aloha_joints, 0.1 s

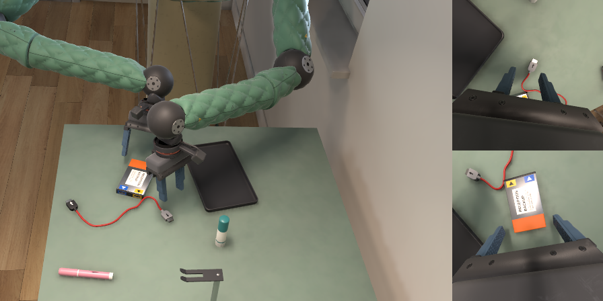R joints 45 51 -72 121 -152 88 91, 664 -243 844, 43 -19 -88, -41 -91 0, 100. L joints 54 -1 -61 72 35 -101 94, 836 -195 884, 15 9 -98, 60 -80 2, 48. Torso joints 778. Camera 1765 -380 1909, -70 23 -68, 21 97 12
[0.940, -0.015, -1.069, 1.265, 0.617, -1.755, 1.636, 0.44, 0.778, 0.893, -1.262, 2.113, -2.646, 1.540, 1.596, 0.91, 0.778]

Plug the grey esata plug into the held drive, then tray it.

[0.940, -0.014, -1.069, 1.265, 0.617, -1.755, 1.636, 0.44, 0.765, 0.888, -1.269, 2.092, -2.666, 1.521, 1.595, 0.91, 0.778]
